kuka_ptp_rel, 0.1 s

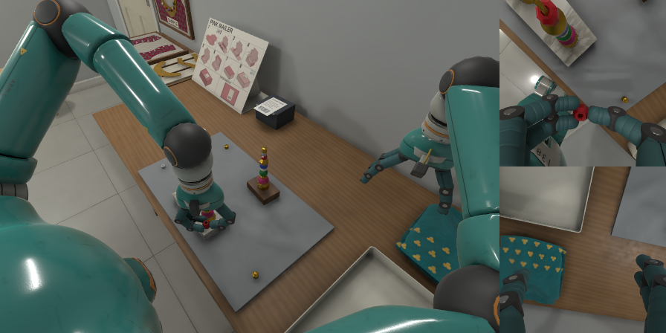R joints 117 71 -66 68 97 -107 -65, 595 -343 223, 0 1 -100, 0 100 1, 126, tips 0 -75 146, 12 74 147, -12 74 147. L joints 153 39 -101 118 -59 63 38, 329 -33 140, 0 0 -100, 50 -87 0, 8, tips 0 13 129, 12 -12 131, -12 -11 130. Torso joints 385. Base. Camera 135 -301 642, 56 43 -71, 59 -80 -2

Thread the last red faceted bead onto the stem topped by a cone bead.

R: PTP_REL {A1 0.14, A2 0.00, A3 0.02, A4 -0.08, A5 -0.01, A6 -0.10, A7 -0.04}
L: PTP_REL {A1 0.32, A2 4.49, A3 -0.32, A4 0.25, A5 0.77, A6 2.42, A7 -3.69}
L: GRIP(0.0)
